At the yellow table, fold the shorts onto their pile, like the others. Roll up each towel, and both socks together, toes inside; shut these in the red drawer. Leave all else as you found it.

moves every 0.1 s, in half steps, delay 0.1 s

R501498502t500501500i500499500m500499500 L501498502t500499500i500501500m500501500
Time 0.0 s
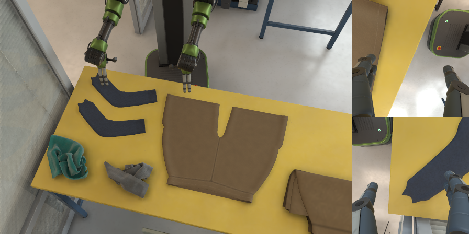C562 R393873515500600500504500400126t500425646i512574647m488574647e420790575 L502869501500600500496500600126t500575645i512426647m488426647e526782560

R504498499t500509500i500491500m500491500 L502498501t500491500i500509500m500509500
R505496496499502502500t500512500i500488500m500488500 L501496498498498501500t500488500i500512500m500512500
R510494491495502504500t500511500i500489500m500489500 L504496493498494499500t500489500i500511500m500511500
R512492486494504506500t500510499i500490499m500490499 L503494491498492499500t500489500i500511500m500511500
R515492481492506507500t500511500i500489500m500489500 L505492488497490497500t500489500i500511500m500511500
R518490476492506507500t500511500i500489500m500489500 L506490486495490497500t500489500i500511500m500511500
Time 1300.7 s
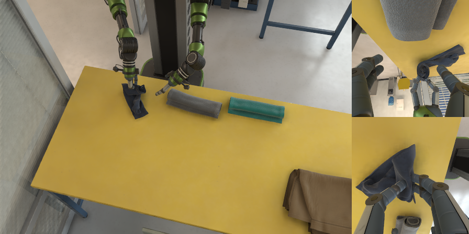C562 R433867491500600503510497599006t500485646i512508648m488508648e410799589 L472866488440578517457487411106t500562645i512439647m488439647e520798576

R499500477527492497500
R501500476527492497500
R501500476527492497500
R501500476528492499500
R500502474528494499500
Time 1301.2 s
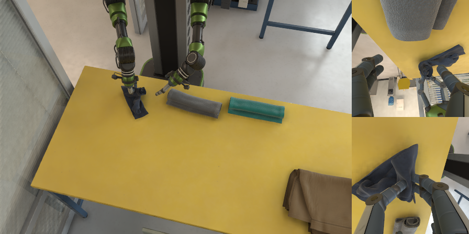C562 R433868486501597522504478597006t500485646i512508649m488508648e414798575 L472866488440578517457487411106t500562645i512439647m488439647e520798576

R500504474526494500500
R503506475526494500500
R503508475526496500500
R504510476523496499500
R502508480521498499500
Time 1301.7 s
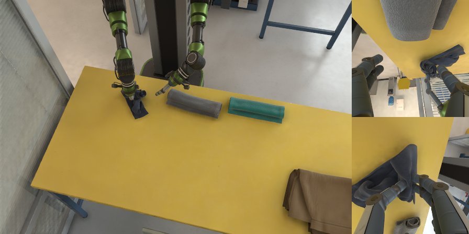C562 R433869481500591541500459591005t500486646i512508649m488508648e417794558 L472866488440578517457487411106t500562645i512439647m488439647e520798576

R500506486514498500500
R500502493
hold
hold
hold
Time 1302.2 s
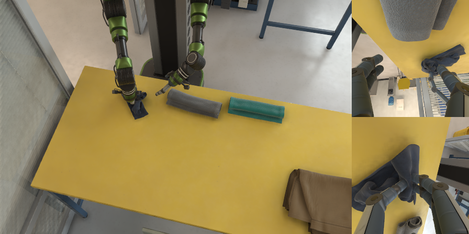C562 R433870478499587550499450587005t500486646i512508649m488508648e418790548 L472866488440578517457487411106t500562645i512439647m488439647e520798577

hold
hold
hold
R500502500494500499500
R501504497487500499500
R501506497480500498500
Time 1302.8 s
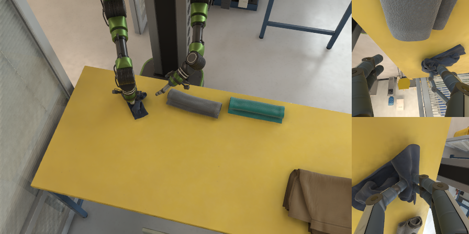C562 R434870478499587549499451587005t500486646i512508649m488508648e418790548 L472866488440578517457487411106t500562645i512439647m488439647e520798576

R501508497476500499500
R500508500474500500500
R499506498474500500500
R499506498474500500500
R500506500474500500500
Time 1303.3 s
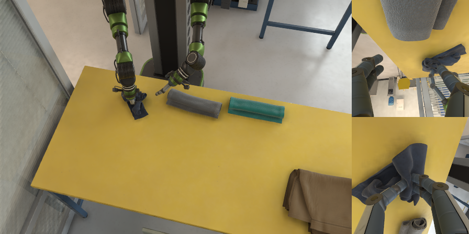C562 R434872476500595531498469595005t500486646i512508649m488508648e417795558 L472866488440578517457487411106t500562645i512439647m488439647e520798576

R501504502474500500500
R501502502474500500500
R501502502474500500500
R499502503478500500500
R499502503486500500500
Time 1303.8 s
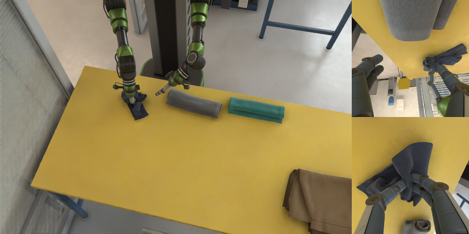C562 R434873476500599515498485599005t500485646i512508648m488508648e416797566 L472866488440578517457487411106t500562645i512439647m488439647e520798576

hold
hold
hold
hold
hold
R500496500488500500500t500511496i500492496m500492496
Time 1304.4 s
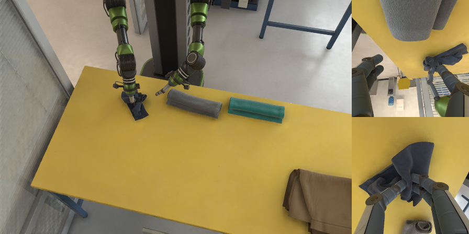C562 R434874476501599511498489599005t500485646i512508648m488508648e415798570 L472866488440578517457487411106t500562645i512439647m488439647e520798576

R501496497477500501500t500500498i500503498m500504498
R501496497468500501500t500489499i500516499m500517499
R501498497468500501500t500485499i500520499m500520499
R501498497469500500500t500485499i500519499m500519499
R501498497472500501500t500492500i500510500m500510500
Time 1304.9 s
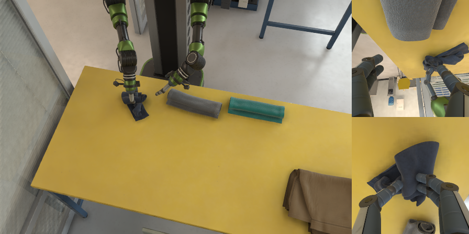C562 R434873474500600492498508600036t500472645i512525647m488525647e413799578 L472866488440578517457487411106t500562645i512439647m488439647e520798576

R501498497474500500500t500498500i500504500m500504500
R501496497477500501500
R500496500479500501500
R499496498481500500500
R499496498483500499500
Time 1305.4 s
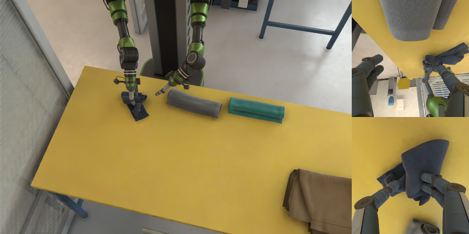C562 R434873473500597477498523597042t500470645i512529647m488529647e412799583 L472866488440578517457487411106t500562645i512439647m488439647e520798576

R501496497486500500500
R501494497486500500500
R502494499488498500500
R502496499488498500500
R501496497491500501500
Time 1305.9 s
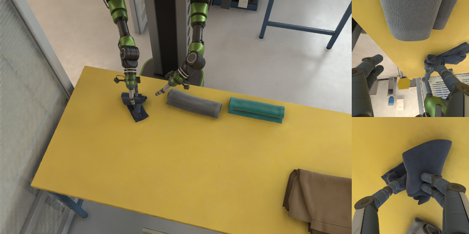C562 R434872472500594467498533594042t500470645i512529647m488529647e411799586 L472866488440578517457487411106t500562645i512439647m488439647e520798576

hold
R500498500497500499500
R498498501
hold
hold
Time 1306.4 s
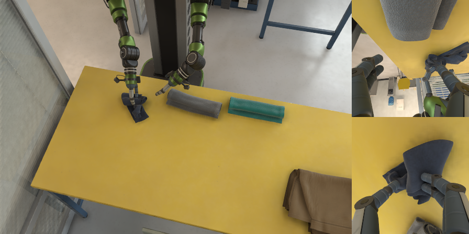C562 R434871471500593464498536593042t500470645i512529647m488529647e411799587 L472866488440578517457487411106t500562645i512439647m488439647e520798576

hold
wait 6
R499488503t500497500i500503500m500503500 L501498494500498500500
R500478504 L500498486
R499470506502502499500 L502498477498496501500
R499470510 L502498470
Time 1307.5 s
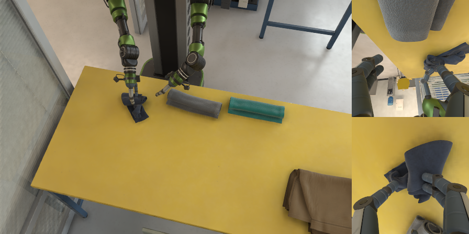C562 R434869472501593464498536593046t500468645i512531647m488531647e411799588 L472866487440578517458487410106t500562645i512439647m488439647e520798576

R499478513503502501500 L503498467498496501500
R497490521504502500500 L504498465498496501500
R497500528503504501500 L503498467500494500500
R496504535503504501500 L502498466
R497504540503506501500 L502498466500494500500
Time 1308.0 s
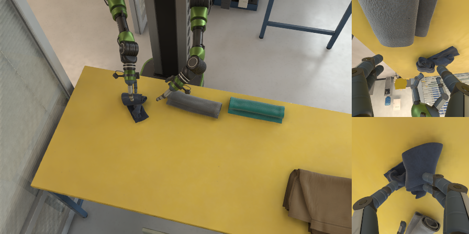C562 R433866475500594466500534594047t500467645i512532647m488532647e410799591 L473866479439578514461486409106t500562645i512439647m488439647e519799570

R497506540 L502500466498494501500
R499506539502506499500 L504498465498494501500
R500506538500506500500 L505498466500494500500
R500506533 L505498471500494500500
R500502526500504500500 L503498475
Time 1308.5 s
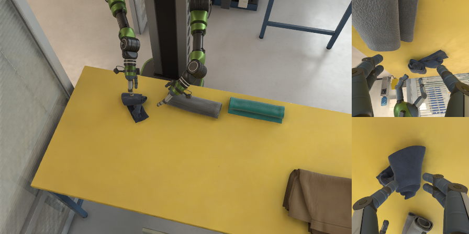C562 R433868484499595467504533594047t500467645i512532647m488532647e407799598 L474866471438578512465486407106t500562645i512439647m488439647e519799563

R500502519
R500500512500502500500 L500500493
hold
hold
hold
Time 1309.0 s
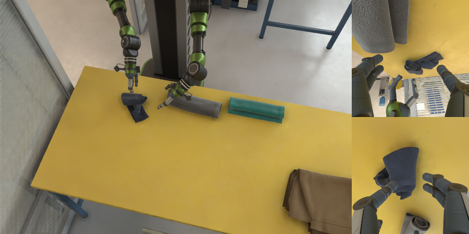C562 R433868486498595467505533594047t500467645i512532647m488532647e407798599 L474866469438578511466486407106t500562645i512439647m488439647e519799562

R501504502500502500500
R503510501497504499500
R504518500497508499500
R505522497497510499500
R505524497498512501500
R506526498498514501500
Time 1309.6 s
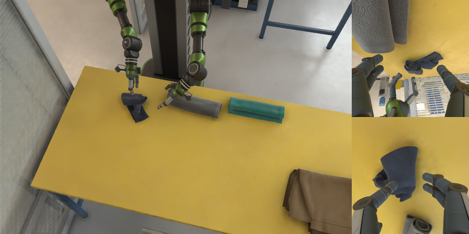C562 R433871486497594467509534594047t500467645i512532647m488532647e407798598 L474866469438578511466486407106t500562645i512439647m488439647e519799562

R504528500497514502500
R506526498496514500500
R505522497
R504518500497508499500
hold
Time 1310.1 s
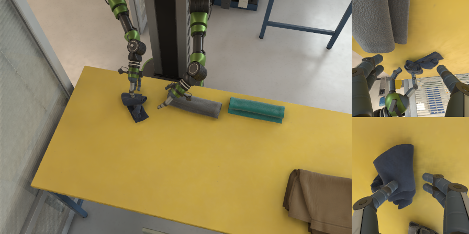C562 R434877485493593465518536592048t500467645i512532647m488532647e408799593 L474866469438578511466486407106t500562645i512439647m488439647e519799562

hold
hold
hold
hold
R499500498503502501500t500504500i500496500m500496500
R498502494t500505500i500495500m500495500
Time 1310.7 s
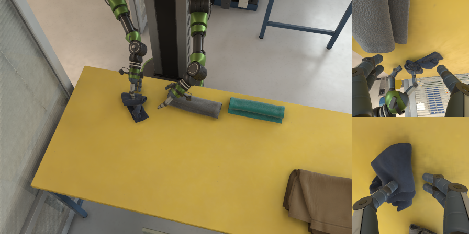C562 R434878485493593465520536591047t500467645i512531647m488531647e408799593 L474866469438578511466486407106t500562645i512439647m488439647e519799562

R497502492i500495500m500495500
R497502492t500504500i500495500m500495500
R497502492t500504500i500495500m500495500
R498502494496500500500t500504500i500495500m500495500
R497502495492500503500t500504500i500495500m500495500
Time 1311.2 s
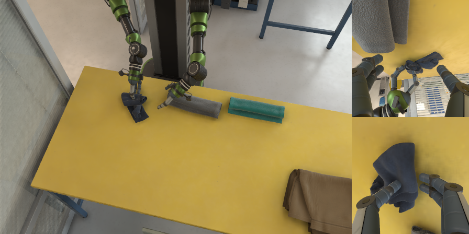C562 R434878483492594466520535591033t500474645i512524647m488524647e409799591 L474866469438578511466486407106t500562645i512439647m488439647e519799562

R497502495488500503500t500504500i500495500m500495500
R497500492483500504500t500504500i500495500m500495500
R497500492482500505500t500504500i500495500m500495500
R498502494480500506500t500504500i500495500m500495500
R498502494477500505500t500504500i500495500m500495500
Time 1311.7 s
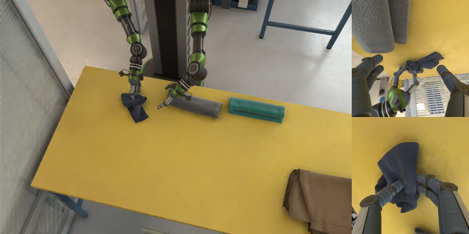C562 R433879481490589455519546587020t500480645i512517647m488517647e409799591 L474866469438578511466486407106t500562645i512439647m488439647e519799562

R498502494473500505500t500504500i500495500m500495500
R498502494473500505500t500504500i500495500m500495500
R500502496479498504500t500505500i500494500m500495500
Rt500505500i500494500m500494500
Rt500505500i500494500m500494500
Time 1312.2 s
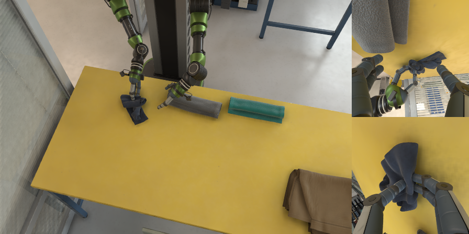C562 R433879479487581442517559579011t500483646i512511647m488512647e409799590 L474866469438578511466486407106t500562645i512439647m488439647e519799562

R501498502498500501500t500506499i500493499m500494499
Rt500502499i500492499m500493499
Ri500492499m500492499
hold
Ri500496498m500497498
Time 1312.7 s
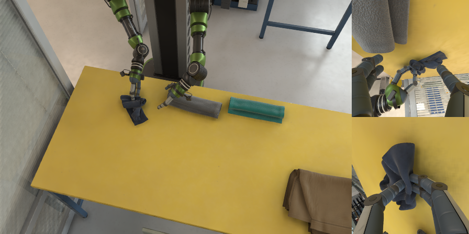C562 R433879479487580441517560578007t500482647i512506648m488507648e409799590 L474866469438578511466486407106t500562645i512439647m488439647e519799562

Rt500509497i500494497m500495497
Rt500512496i500492496m500493496
Rt500514495i500490495m500491496
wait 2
R500500504500502500500
R502498506502504499500
R505496508502506499500
R506494510502508499500
R509496514504510500500
R512496516504512500500
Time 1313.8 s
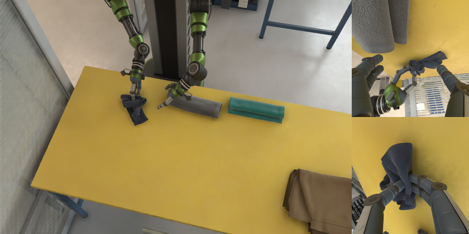C562 R434878480486580442519560578006t500483646i512505648m488506647e409799590 L474866469438578511466486407106t500562645i512439647m488439647e519799562

R513494518504514500500
R513494518503514498500
R515496519505514497500
R515496519505514497500
R515498519506514498500
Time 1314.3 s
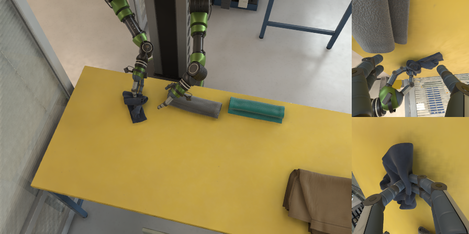C562 R436878483481582446527557577006t500483646i512505648m488507647e410799589 L474866469438578511466486407106t500562645i512439647m488439647e519799562

R515498519504514500500
R515498519503514498500
R515498519503514498500
R515498519503514498500
R516498521503514498500
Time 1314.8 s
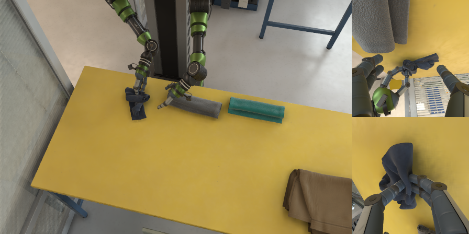C562 R439877487477584451536554576006t500483646i512505648m488507647e411799587 L474866469438578511466486407106t500562645i512439647m488439647e519799562

R515498519503512498500
R513498518503512498500
R511498514
R507498512502506499500
R504500507502504499500
